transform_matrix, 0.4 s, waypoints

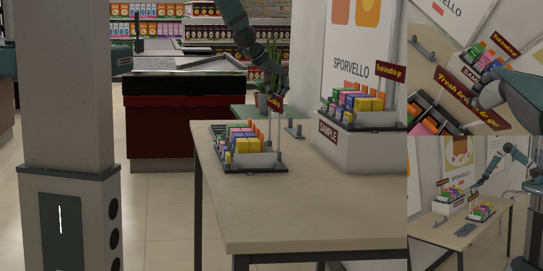R 407 -495 1060, 9 1 -100, 45 -89 3, 3, tips 16 37 124, 21 56 125, 4 54 125. Base. Camera -1328 -761 1348, 93 28 -24, 29 -96 1
matrix: 0.890 0.446 0.094 0.407 0.447 -0.894 0.014 -0.495 0.090 0.030 -0.995 1.060; gripper: 0.003; thumb: 0.016 0.037 0.124; index: 0.021 0.056 0.125; middle: 0.004 0.054 0.125
base: 0.000 0.000 0.000

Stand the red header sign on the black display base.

matrix: 0.890 0.447 0.088 0.400 0.448 -0.894 0.008 -0.501 0.083 0.033 -0.996 1.035; gripper: 0.000; thumb: 0.016 0.048 0.121; index: 0.020 0.049 0.123; middle: 0.004 0.049 0.122
base: 0.000 0.000 0.001
